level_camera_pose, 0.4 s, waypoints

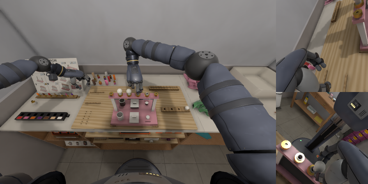R 0 375 363, 1 100 0, 18 0 -98, 23, tips 15 29 124, 23 67 125, 7 66 125, -10 42 56, -22 42 51. L -356 422 435, 0 100 1, -77 0 -64, 35, tips 16 -22 124, 23 -72 125, 6 -72 125, -10 -40 66, -21 -39 59. Base. Head 0 48. Camera 1456, 0 74 67, 100 0 0
R500594341501600500518500402023t500500500i500500500m500500500r500500500l500500500 L411605359500600501423500436035t500500500i500500500m500500500r500500500l500500500 B500500500 E500500

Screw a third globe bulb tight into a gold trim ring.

R500596341501600500517500402008t501510497i499495499m500494498l501499500 Lm500501500r500500499
